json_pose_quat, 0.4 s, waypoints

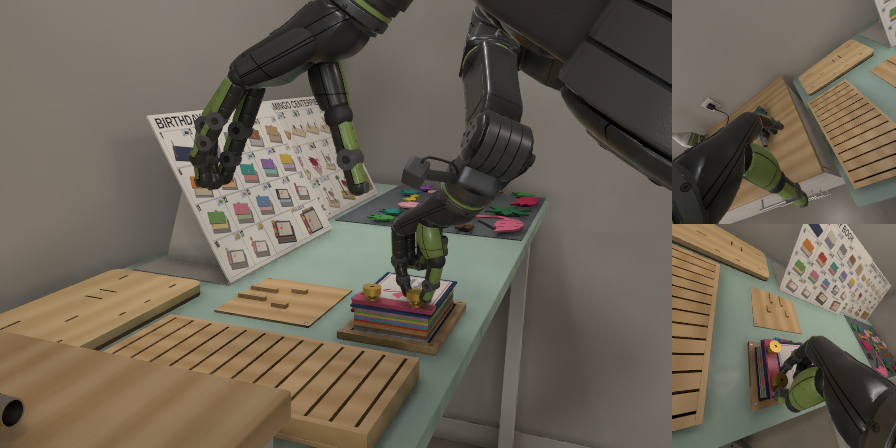R 401 -81 47, 0 1 -100, 78 -63 -1, 9, tips 14 29 124, 15 63 125, 6 44 70, -10 40 62, -21 40 56. L 457 240 240, 0 0 -100, -100 0 0, 96, tips 15 12 123, 21 -106 124, 4 -106 125, -13 -107 122, -28 -104 102. Base. Camera 261 763 331, 27 -93 -23, -96 -29 2
{"right": {"position": [0.401, -0.081, 0.047], "rotation": [0.005, -0.903, -0.430, -0.004], "gripper": 0.009, "thumb": [0.014, 0.029, 0.124], "index": [0.015, 0.063, 0.125], "middle": [0.006, 0.044, 0.070], "ring": [-0.010, 0.040, 0.062], "little": [-0.021, 0.040, 0.056]}, "left": {"position": [0.457, 0.240, 0.240], "rotation": [0.001, 0.707, -0.707, -0.001], "gripper": 0.096, "thumb": [0.015, 0.012, 0.123], "index": [0.021, -0.106, 0.124], "middle": [0.004, -0.106, 0.125], "ring": [-0.013, -0.107, 0.122], "little": [-0.028, -0.104, 0.102]}, "base": [0.000, 0.000, 0.000]}

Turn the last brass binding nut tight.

{"right": {"position": [0.400, -0.083, 0.047], "rotation": [0.001, -1.000, 0.030, -0.002], "gripper": 0.000, "thumb": [0.016, 0.039, 0.121], "index": [0.017, 0.051, 0.122], "middle": [0.006, 0.044, 0.065], "ring": [-0.010, 0.041, 0.059], "little": [-0.021, 0.040, 0.054]}}
